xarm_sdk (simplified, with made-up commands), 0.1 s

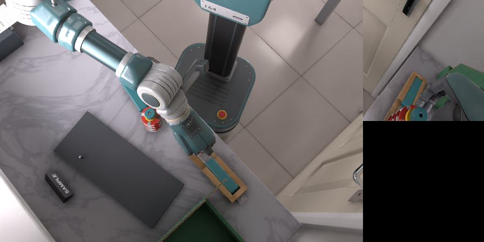R 434 83 141, -1 1 -100, 40 92 0, 21, tips 15 28 125, 24 63 126, 6 64 125, -10 40 66, -21 39 59. Camera 609 119 981, -23 -11 -97, -40 92 -1
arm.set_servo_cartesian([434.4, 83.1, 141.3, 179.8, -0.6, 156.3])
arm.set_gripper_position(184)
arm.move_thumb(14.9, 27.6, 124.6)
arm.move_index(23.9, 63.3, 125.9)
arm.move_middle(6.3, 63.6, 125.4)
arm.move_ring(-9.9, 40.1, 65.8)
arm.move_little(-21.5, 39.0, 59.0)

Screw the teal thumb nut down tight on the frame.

arm.set_servo_cartesian([434.2, 83.0, 141.3, 179.8, -0.7, 152.5])
arm.set_gripper_position(43)
arm.move_thumb(15.9, 38.3, 121.7)
arm.move_index(22.9, 56.3, 123.8)
arm.move_middle(6.3, 59.0, 123.5)
arm.move_ring(-9.9, 40.1, 63.3)
arm.move_little(-20.9, 39.1, 56.6)
